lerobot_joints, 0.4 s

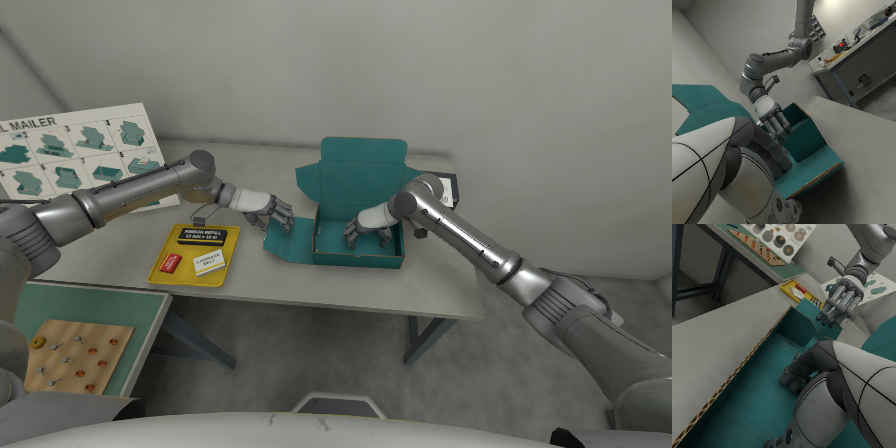R joints 33 27 -44 93 67 -69 -44, 573 -58 18, 0 0 -100, -1 100 0, 66, tips 12 9 134, 25 92 135, 6 91 135, -11 92 131. L joints 43 53 -58 84 130 -52 -85, 583 191 59, 0 -39 -92, 1 92 -39, 36, tips 14 -24 134, 25 -77 135, 7 -77 135, -11 -77 131. Torso joints 819. Base. Head 3 53. Camera 127 6 709, 59 3 -80, 6 -100 0
{"right_j1.pos": 33.2, "right_j2.pos": 27.2, "right_j3.pos": -43.6, "right_j4.pos": 93.4, "right_j5.pos": 67.3, "right_j6.pos": -68.9, "right_j7.pos": -43.7, "right_grip.pos": 64, "right_thumb_x.pos": 11.8, "right_thumb_y.pos": 9.2, "right_thumb_z.pos": 134.0, "right_index_x.pos": 24.7, "right_index_y.pos": 91.6, "right_index_z.pos": 135.2, "right_middle_x.pos": 6.4, "right_middle_y.pos": 91.2, "right_middle_z.pos": 134.9, "right_ring_x.pos": -11.3, "right_ring_y.pos": 92.5, "right_ring_z.pos": 131.5, "left_j1.pos": 42.7, "left_j2.pos": 53.2, "left_j3.pos": -57.6, "left_j4.pos": 83.8, "left_j5.pos": 130.2, "left_j6.pos": -52.2, "left_j7.pos": -85.0, "left_grip.pos": 35, "left_thumb_x.pos": 14.2, "left_thumb_y.pos": -24.4, "left_thumb_z.pos": 134.4, "left_index_x.pos": 24.7, "left_index_y.pos": -76.6, "left_index_z.pos": 135.2, "left_middle_x.pos": 6.8, "left_middle_y.pos": -76.9, "left_middle_z.pos": 135.3, "left_ring_x.pos": -11.1, "left_ring_y.pos": -77.3, "left_ring_z.pos": 131.1, "t1.pos": 818.9, "forward.pos": 0.0, "left.pos": 0.0, "turn_left.pos": 0.0, "pan.pos": 3.3, "tilt.pos": 53.3}

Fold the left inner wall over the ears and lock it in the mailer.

{"right_j1.pos": 33.1, "right_j2.pos": 26.9, "right_j3.pos": -43.8, "right_j4.pos": 92.4, "right_j5.pos": 67.4, "right_j6.pos": -68.5, "right_j7.pos": -44.4, "right_grip.pos": 63, "right_thumb_x.pos": 11.8, "right_thumb_y.pos": 12.2, "right_thumb_z.pos": 133.0, "right_index_x.pos": 24.7, "right_index_y.pos": 92.2, "right_index_z.pos": 135.5, "right_middle_x.pos": 5.8, "right_middle_y.pos": 93.6, "right_middle_z.pos": 135.9, "right_ring_x.pos": -11.3, "right_ring_y.pos": 92.6, "right_ring_z.pos": 130.9, "left_j1.pos": 45.3, "left_j2.pos": 54.7, "left_j3.pos": -58.0, "left_j4.pos": 89.3, "left_j5.pos": 132.1, "left_j6.pos": -49.5, "left_j7.pos": -80.6, "left_grip.pos": 34, "left_thumb_x.pos": 13.9, "left_thumb_y.pos": -25.2, "left_thumb_z.pos": 134.4, "left_index_x.pos": 24.7, "left_index_y.pos": -77.1, "left_index_z.pos": 135.2, "left_middle_x.pos": 6.8, "left_middle_y.pos": -76.9, "left_middle_z.pos": 135.3, "left_ring_x.pos": -11.2, "left_ring_y.pos": -77.3, "left_ring_z.pos": 131.2, "t1.pos": 819.2, "forward.pos": 0.0, "left.pos": -0.1, "turn_left.pos": 0.0, "pan.pos": 3.4, "tilt.pos": 53.3}
